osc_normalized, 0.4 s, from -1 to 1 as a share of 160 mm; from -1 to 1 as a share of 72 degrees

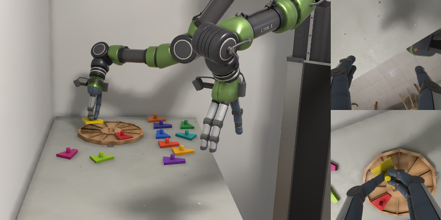R 265 -741 80, 8 -8 -99, -88 -47 -3, 3, tips 0 -10 145, 12 11 146, -12 9 146. L 683 28 276, 0 0 -100, -100 0 0, 126, tips 0 75 145, 12 -74 147, -12 -74 147. Base. Camera 1763 577 680, -80 -53 -28, -56 83 3

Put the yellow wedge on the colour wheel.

[-0.018, -0.084, -0.106, 0.007, -0.009, -0.130, 1.00, 0.000, 0.000, 0.000, 0.000, 0.000, 0.000, 0.000, 0.000, 0.000, 0.000, 0.000, 0.000, 0.000, 0.000, 0.000, -1.00, 0.000, 0.000, 0.000, 0.000, 0.000, 0.000, 0.000, 0.000, 0.000, 0.000, 0.000, 0.000]
